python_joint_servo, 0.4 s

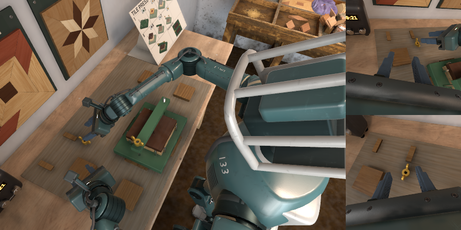R joints 83 20 -95 86 51 -49 -130, 609 19 99, 61 35 -71, 50 -86 0, 53. L joints 106 67 -110 134 41 -49 -113, 482 183 191, 76 -30 -57, -37 -93 0, 40. Torso joints 428. Base. Camera 173 300 848, 19 -54 -82, -91 -41 6
right.servo_j([1.457, 0.357, -1.650, 1.503, 0.897, -0.862, -2.261])
right.gripper.move(0.053)
left.servo_j([1.845, 1.176, -1.922, 2.343, 0.712, -0.850, -1.973])
left.gripper.move(0.040)
torso.move(0.428)
base.move(0.000, 0.000, 0.000)

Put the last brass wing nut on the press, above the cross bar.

right.servo_j([1.428, 0.334, -1.659, 1.456, 0.876, -0.830, -2.266])
left.servo_j([1.845, 1.176, -1.922, 2.342, 0.712, -0.849, -1.974])
